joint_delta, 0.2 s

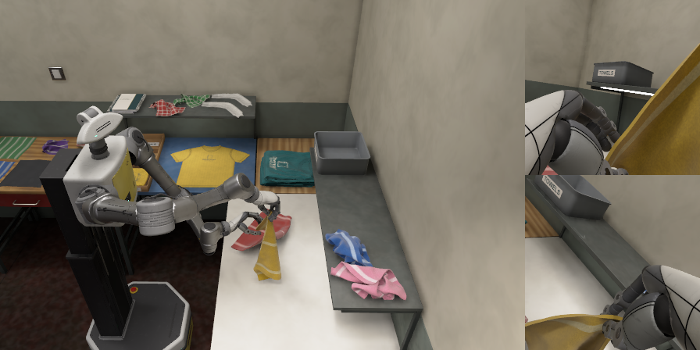R joints 108 61 -107 110 66 -40 68, 718 -135 402, 8 3 -100, 93 35 9, 0, tips 19 54 131, 28 65 138, 3 49 134, -11 49 131. L joints 33 0 -54 78 -56 -92 131, 680 -12 209, 85 -2 -52, -31 -83 -47, 31, tips 15 -28 134, 24 -76 135, 6 -74 135, -11 -75 132. Torso joints 795. Base. Camera 699 -1301 1485, 0 80 -61, 100 1 0

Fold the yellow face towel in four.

Rt502520489i492470487m503493495r500503501 L500500500500500500500491t501495500i500504500m500505500r500506500 B500500500
